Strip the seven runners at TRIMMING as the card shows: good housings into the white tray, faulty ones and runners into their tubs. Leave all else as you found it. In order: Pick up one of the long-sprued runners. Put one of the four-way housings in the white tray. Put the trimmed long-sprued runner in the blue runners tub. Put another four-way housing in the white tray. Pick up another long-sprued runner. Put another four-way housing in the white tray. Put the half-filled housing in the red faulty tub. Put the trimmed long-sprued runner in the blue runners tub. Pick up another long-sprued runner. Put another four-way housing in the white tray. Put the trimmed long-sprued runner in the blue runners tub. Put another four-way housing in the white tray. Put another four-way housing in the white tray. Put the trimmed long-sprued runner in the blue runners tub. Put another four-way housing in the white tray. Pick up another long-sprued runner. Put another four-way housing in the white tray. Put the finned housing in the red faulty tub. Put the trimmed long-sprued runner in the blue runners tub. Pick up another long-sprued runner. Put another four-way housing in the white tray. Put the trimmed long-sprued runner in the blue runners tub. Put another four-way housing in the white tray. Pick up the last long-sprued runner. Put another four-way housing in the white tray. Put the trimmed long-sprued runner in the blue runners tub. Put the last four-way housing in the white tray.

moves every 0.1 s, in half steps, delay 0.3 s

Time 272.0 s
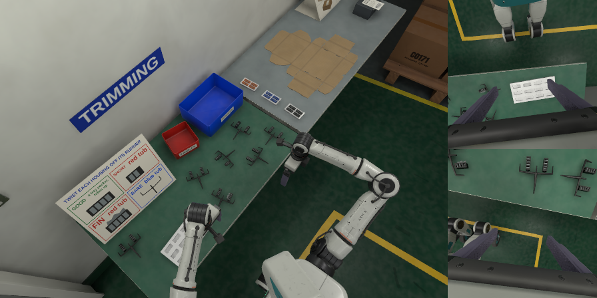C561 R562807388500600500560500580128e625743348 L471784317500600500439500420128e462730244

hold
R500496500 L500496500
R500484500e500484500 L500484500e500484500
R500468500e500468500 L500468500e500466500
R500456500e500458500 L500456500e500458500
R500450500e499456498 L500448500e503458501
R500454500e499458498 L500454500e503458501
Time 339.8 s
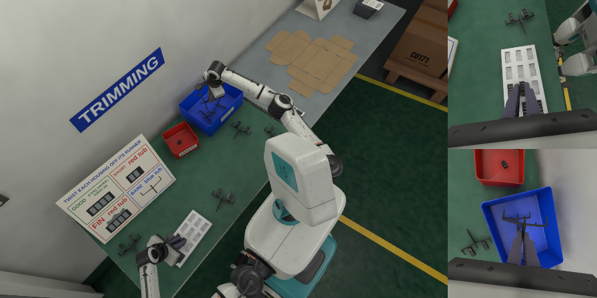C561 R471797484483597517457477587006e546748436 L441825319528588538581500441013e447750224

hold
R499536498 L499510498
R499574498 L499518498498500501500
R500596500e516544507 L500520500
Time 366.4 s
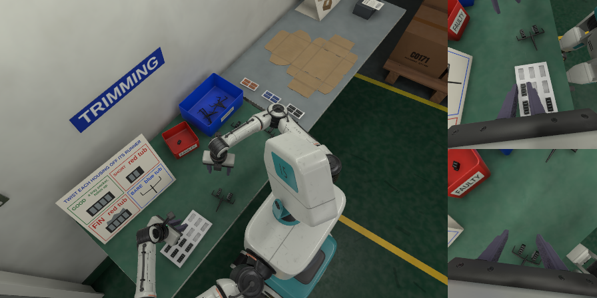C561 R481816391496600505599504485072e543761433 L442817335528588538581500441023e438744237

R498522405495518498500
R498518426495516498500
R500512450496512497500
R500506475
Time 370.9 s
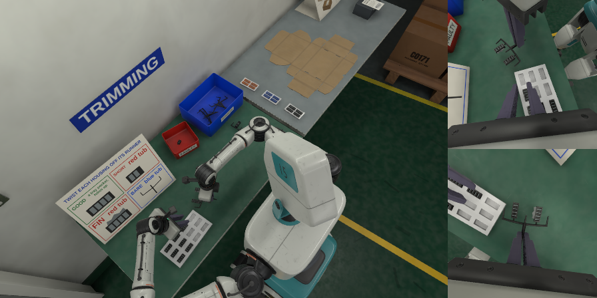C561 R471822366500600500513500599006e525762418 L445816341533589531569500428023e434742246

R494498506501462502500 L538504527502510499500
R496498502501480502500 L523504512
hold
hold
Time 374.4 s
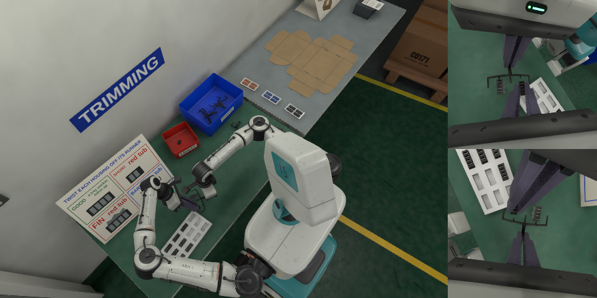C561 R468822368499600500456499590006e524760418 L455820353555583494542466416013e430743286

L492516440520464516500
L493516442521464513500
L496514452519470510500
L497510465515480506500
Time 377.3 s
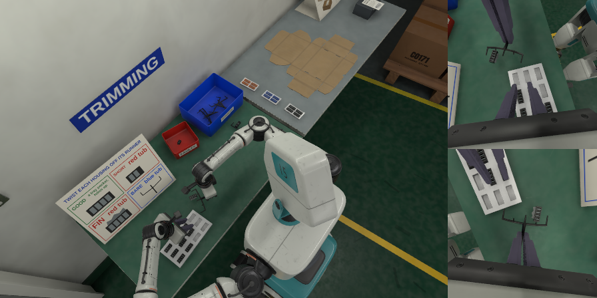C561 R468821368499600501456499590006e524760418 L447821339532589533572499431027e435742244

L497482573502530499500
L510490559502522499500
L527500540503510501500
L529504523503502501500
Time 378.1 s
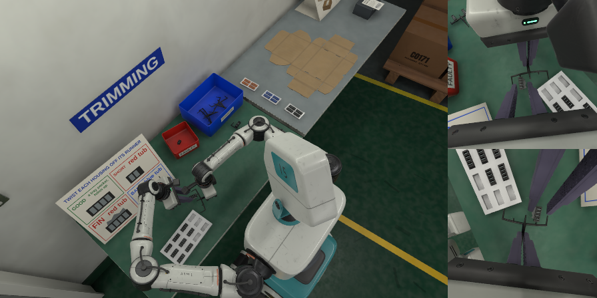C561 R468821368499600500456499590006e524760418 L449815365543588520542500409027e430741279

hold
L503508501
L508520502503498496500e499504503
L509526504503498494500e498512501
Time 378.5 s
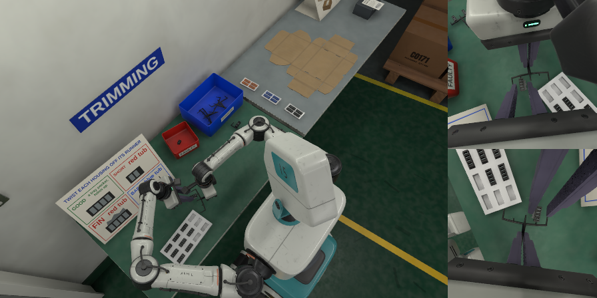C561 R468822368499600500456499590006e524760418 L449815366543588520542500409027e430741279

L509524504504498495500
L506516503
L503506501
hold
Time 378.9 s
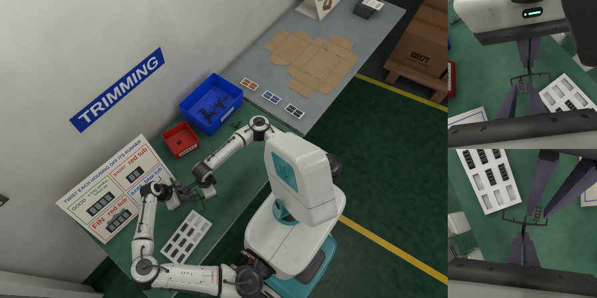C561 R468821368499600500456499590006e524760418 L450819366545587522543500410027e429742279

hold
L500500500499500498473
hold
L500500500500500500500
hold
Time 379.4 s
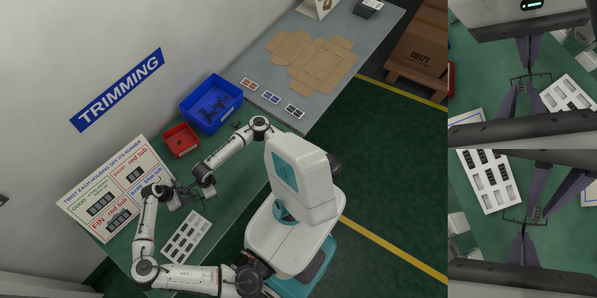C561 R468822368499600500456499590006e524760418 L451821367545586523544501410027e429743279

hold
R500500500499498498500
L500500500494500497500
L500500500482502492500
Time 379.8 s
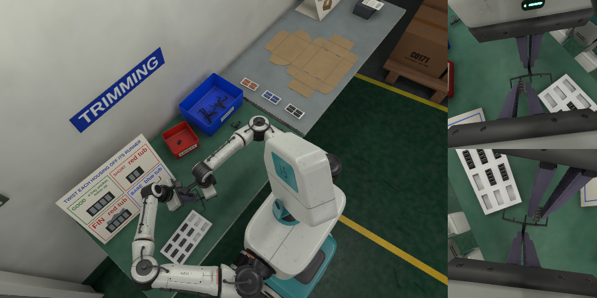C561 R468822368499600501456499590006e524760418 L451821367545586522544500410019e429744279

L499500503473502488500
L499500503470502487500
L500502500470500487500
L500502500473500488500
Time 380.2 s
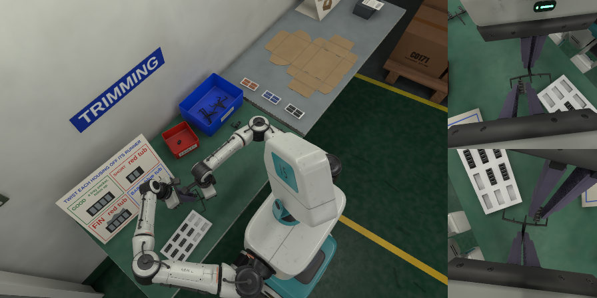C561 R468822368500600500455500589006e524760417 L451821366550586514543490410019e429744283

R508494510499502503500 L490498499480500493500
R521486525499506503500 L473492497
R523478546501514502500e531482535 L467486511501494506500
R512474567503526501500 L476486536507488512500e505478504
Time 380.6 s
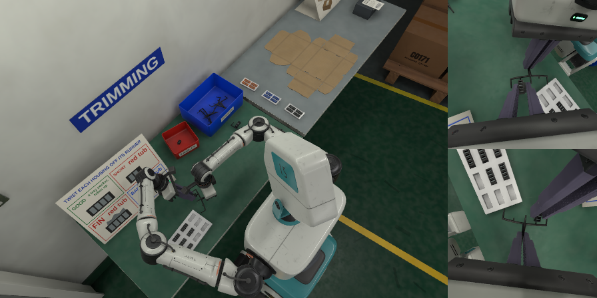C561 R468822368501600500455500589006e524760417 L451820367558581496540467414019e433747298

R502472581501534502500 L485486561510484518500
R497470591502538504500 L488484577513480523500
R498470595504538503500 L487482587515476524500
R498468595504538503500 L486480590517474523500
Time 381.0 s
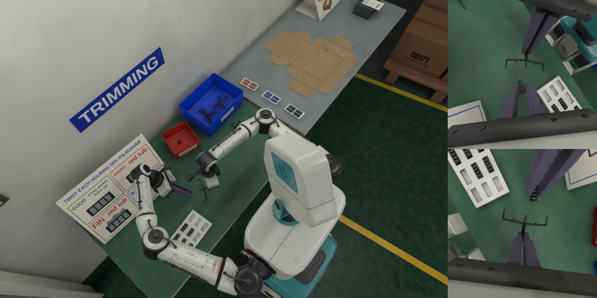C561 R472817377499600501465499594006e530757424 L445818370555584499545469416019e434746302

R498468595502540504500 L486480590519474522500
R495470594503540505500 L486482590521474521500e513474516
R495470594503538505500 L486482590522474520500
R498468595503538505500 L485482588521474518500
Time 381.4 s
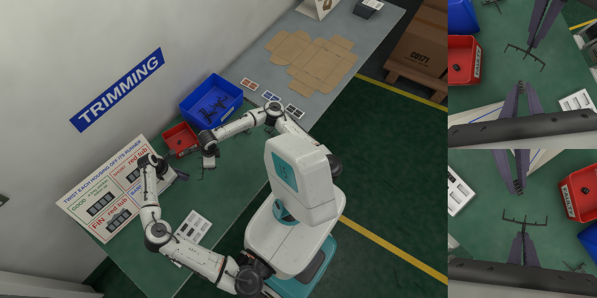C561 R471810400497600503498497600006e539754431 L442814391537591518565489425019e437741306

R498470595501540506500 L486484590523474517500
R497474593501540506500 L486488590525476516500
R497482593501538506500 L485494588525476516500
R497490593501538506500 L483498589525474516500e529494541
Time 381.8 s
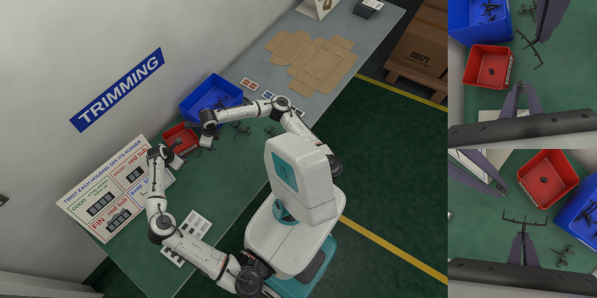C561 R470803421494600506528496596006e545751435 L439810410518591538578510439019e440736311

R496496596501540506500 L485508588526476513500e533502543
R495498594501540506500e504492500 L486522583525480512500
R497500593501538506500e499492498 L488546566518486508500
R497500593501538506500e493490495 L492570548
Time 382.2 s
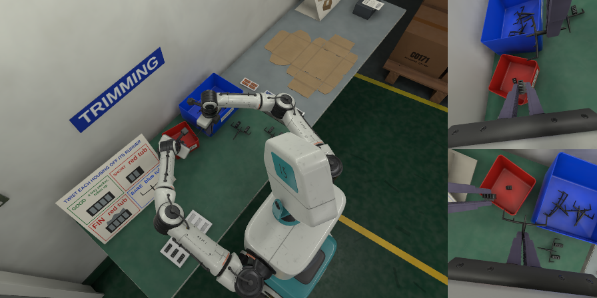C561 R470799442492599507555498583006e549749437 L436809430500583555586529457019e445735319

R496500591499538507500 L492576532
R494502588500536509500 L495564521
R495516574502530508500 L497542511
R498540554502522504500 L499518503
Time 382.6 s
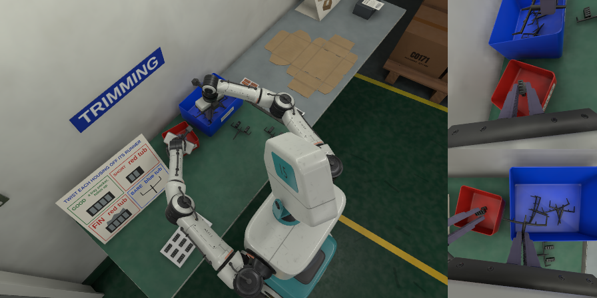C561 R469799460490599509575501566006e548747436 L434818443491577563587536468019e452744329

R499566530501512502500
R497586511 L499502498
R499584503
R500566500501500502500
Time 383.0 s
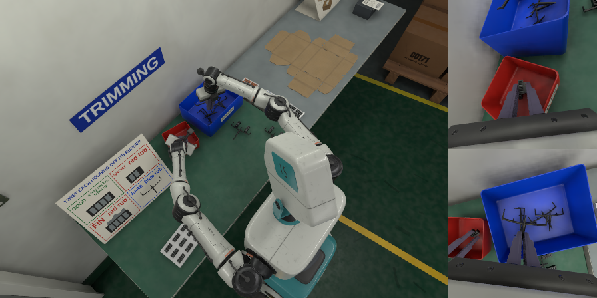C561 R469805477488599511588506546006e542748433 L434827446491577563587537468019e456753333

R499540498
R499518498
hold
hold
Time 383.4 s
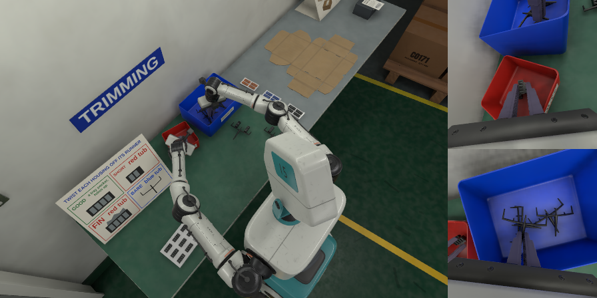C561 R469822478488599512589506545006e543757434 L434827446491577563587537468019e456753333

hold
R500498500500500500540 L500500500500500500510
R500498500500500500540 L500500500500500500508
R500500500500500500540
R500500500500500500540
R500500500500500500535
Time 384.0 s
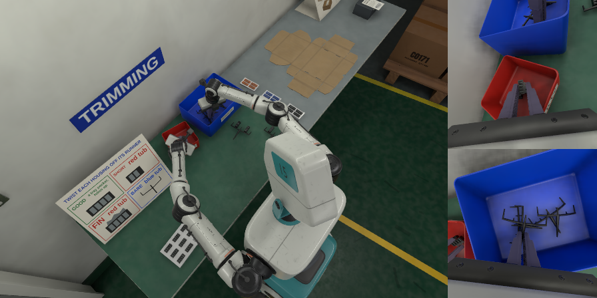C561 R469823478487598512589506546006e543758434 L434827446491577563587536468019e456753333

hold
hold
hold
hold
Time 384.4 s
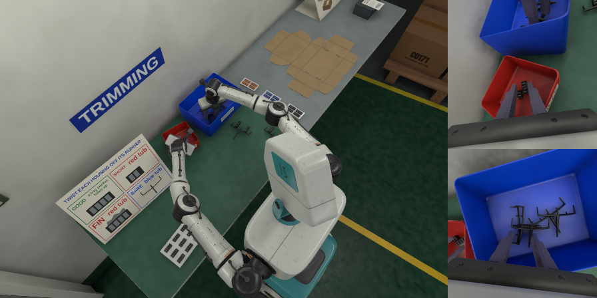C561 R469823478487598512589506546046e543758434 L434827446491577563587536468027e456753333

hold
R500486500 L500486500
R500460500 L500460500
R500432500 L498434496
R502414499500502500500 L498422488500502500500
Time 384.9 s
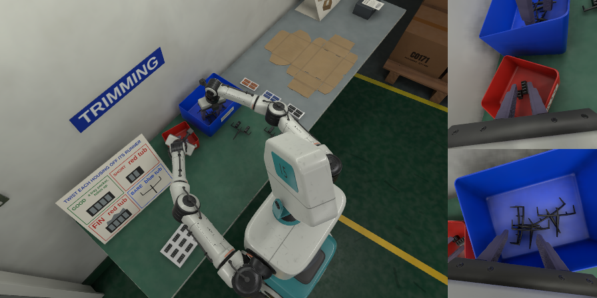C561 R469823478487598512589506546072e543758434 L434827446491577563587536468027e456753333

R511420491497510499500 L497434465497504499500
R525444479495522498500e526470513 L496462436492508498500e461444446
R537470473492534498500 L496486411488512495500e453454432
R545490466490542499500 L497498399488514495500e450466422
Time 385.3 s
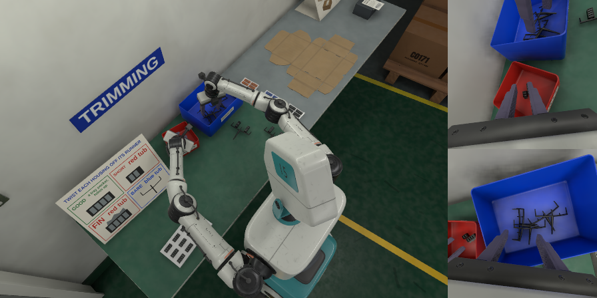C561 R469809478487598512589506545072e543752434 L434815444491577563587537467027e453745330

R549500461488544500500 L496502393489516492500e451478415
R553504459490546499500 L496502390489516492500
R553504459489548497500 L495502388487516493500
R553504459489548497500 L496506390487518493500
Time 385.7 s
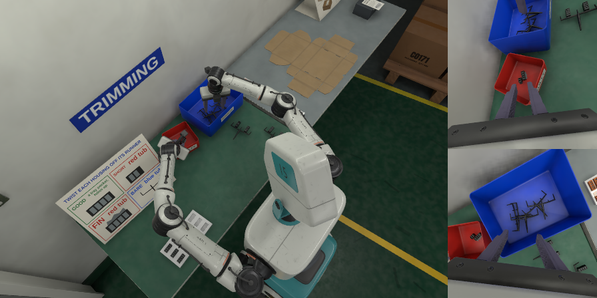C561 R476801472490599510597507523072e551748438 L433809427497581558585532459027e443734316

R553518459491548496500 L495506391489518492500
R551540460491548496500 L495508391489516492500e480504418
R547562465491544496500 L496508390489516492500e486504421
R541580471493536495500 L496508390488518491500e490508421
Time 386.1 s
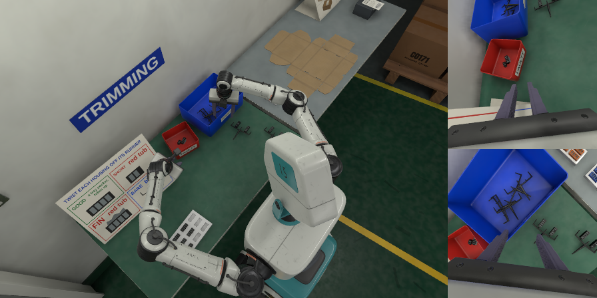C561 R488802463494600506599507486072e563751442 L432810403508585551581525446027e435732296

R532578475495528496500 L495506391490518490500e493514422
R523560480496522497500 L495506391491516491500e498514421
R514536488496514497500 L495508388491516491500e502512426
R505516497 L495508388490516490500
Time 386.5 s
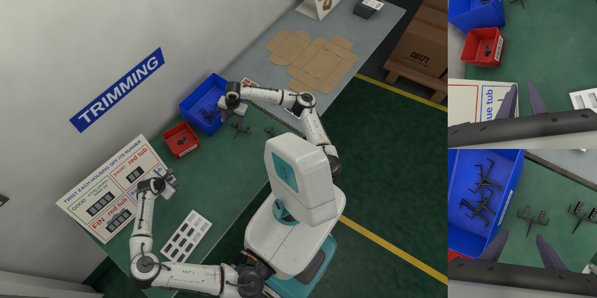C561 R498814456498600502589502455072e573758444 L431811379518588544575517435027e431733278

R502504499 L495508391491518489500
L495506395492518490500
L497506408493514492500
L496504431494510494500
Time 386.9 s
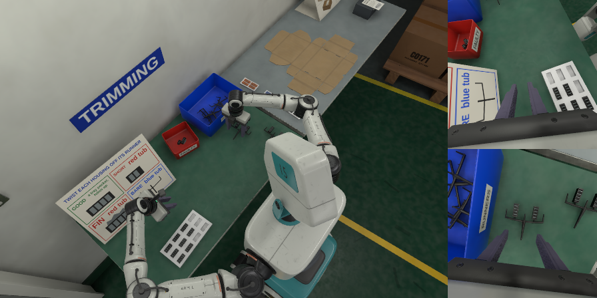C561 R501823453500600500584500445072e576761444 L430812355528589536567508426027e431736260

L496504456495508496500
hold
L500502496
hold
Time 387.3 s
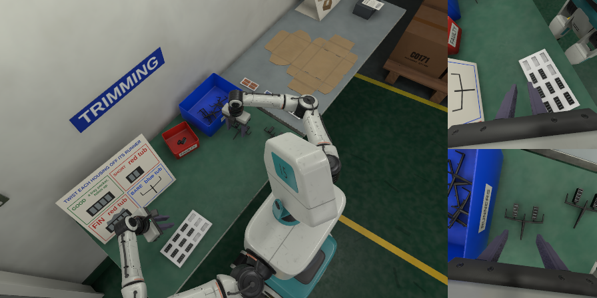C561 R502823453500600500584500445072e576761444 L429813336537588529560502420027e434739248

hold
R498524501
R498546501
R500548500e504512498
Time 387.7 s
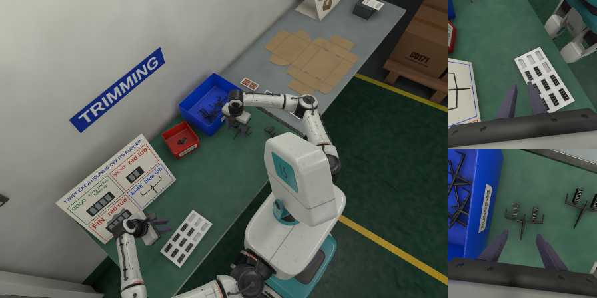C561 R502823453500600500584500445072e576761444 L429813333538588527558500419027e434740248

R500534500501500502500
R500516500
hold
R500500500
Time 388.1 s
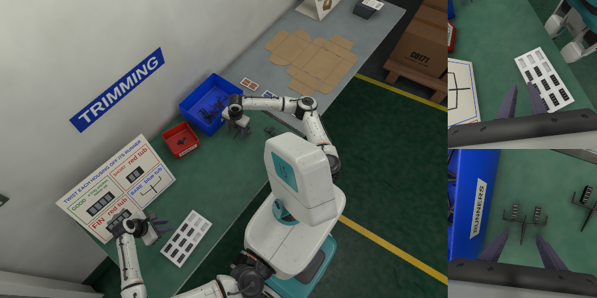C561 R501832453500600500584500445072e576764444 L429813333538588527558500419027e434740248

hold
R500500500500500500460 L500500500500500500496
R500500500500500500460
R500500500500500500460
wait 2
R500500500500500500460
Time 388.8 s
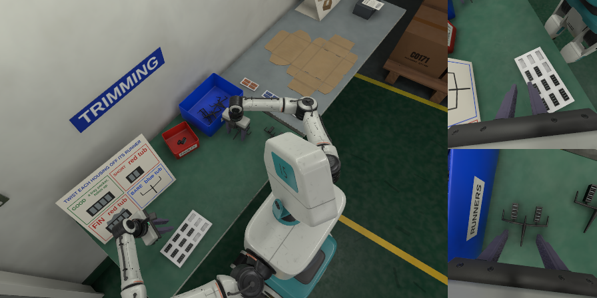C561 R501833453500600500584500445072e576764443 L429813333538588527558500419027e434740248

R500500500500500500467
hold
hold
hold
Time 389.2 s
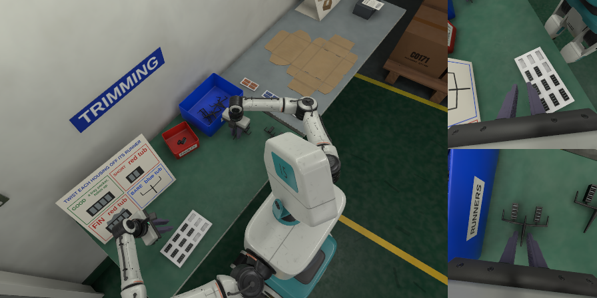C561 R501833453500600500584500445014e576764443 L429813333538588527558500419023e434740248

R500496500
R499476498
R497456495500494500500
R492460477500478500500
R482476455500460500500
